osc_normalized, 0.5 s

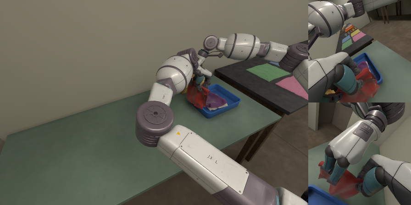R 831 -151 230, 1 0 -100, 17 99 0, 0, tips 22 48 152, 29 68 154, 5 68 154. L 736 -133 231, -1 0 -100, 17 99 0, 1, tips 23 -50 150, 30 -71 154, 6 -71 154. Base. Camera 278 513 773, 64 -41 -65, -58 -82 -5

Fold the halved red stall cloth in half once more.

[-0.088, -0.540, -0.003, 0.003, -0.003, -0.008, 1.00, 0.000, 0.000, 0.000, 0.000, 0.000, 0.000, 0.000, 0.000, 0.000, -0.079, -0.526, 0.003, 0.003, -0.005, -0.007, 1.00, 0.000, 0.000, 0.000, 0.000, 0.000, 0.000, 0.000, 0.000, 0.000, 0.000, 0.000, 0.000]
